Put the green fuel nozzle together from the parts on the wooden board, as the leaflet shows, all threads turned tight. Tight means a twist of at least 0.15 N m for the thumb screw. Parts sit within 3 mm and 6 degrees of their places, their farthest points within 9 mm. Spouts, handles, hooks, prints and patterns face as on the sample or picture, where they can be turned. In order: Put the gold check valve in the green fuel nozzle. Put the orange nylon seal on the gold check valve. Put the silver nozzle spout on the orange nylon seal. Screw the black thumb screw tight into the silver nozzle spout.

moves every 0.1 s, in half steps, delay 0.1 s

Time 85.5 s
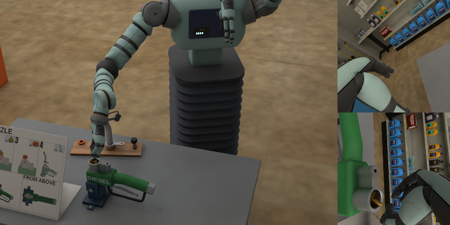C533 R431765589454588487526500404006t514525590i515550591m505537562e437732689 L549669634500600500488500599081t513510603i518411604m503410605e614626691

R496514501495502512500t500504500
R494516500494502514500t501504498i501496498m500500499
R494516500494502511500t500501500i500500499m500500499
R497514503497500506500t500501500i500501500m499500500
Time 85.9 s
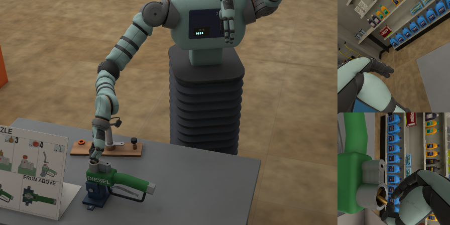C533 R429769588446583485525498403001t515528590i516548591m505537562e438734690 L549669634500600500488500599081t513510603i518411604m503410605e614626691

R499510501498500504500t500500501m500500501
R499506501
R501500501500500500500
hold
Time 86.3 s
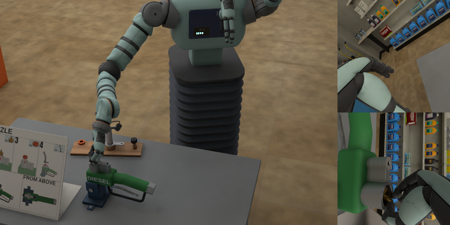C533 R429771588444582484525498403002t514529590i515550591m505537563e438734690 L549669634500600500488500599081t513510603i518411604m503410605e614626691

R500500503
hold
Rt501502501i500498501
R499500501t500504501i500496501
R499502501
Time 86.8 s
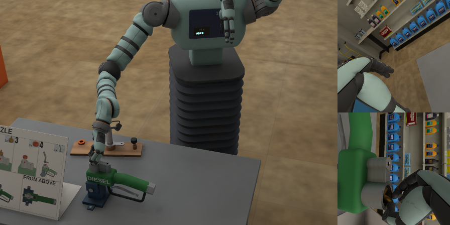C533 R429771588445582484525498403001t514530590i515550592m505537563e438734690 L549669634500600500488500599081t513510603i518411604m503410605e614626691

R497502503t500504500i500495500
Rt500500499i500499500
Rt501503498i501496498m500500499
Rt502507495i502493495m500500497
Rt502511494i502490494
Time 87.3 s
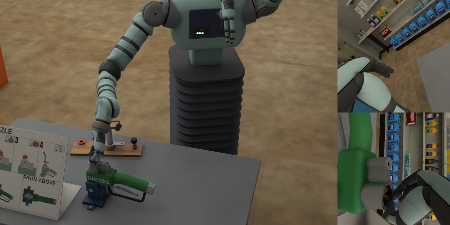C533 R429771588445582484525498403000t514531591i516547591m505537562e438734690 L549669634500600500488500599081t513510603i518411604m503410605e614626691

R497498503502500496500m500500497
R497498503503500492500m500500497
R496496501503500489500
R496494501503500489500m500500497
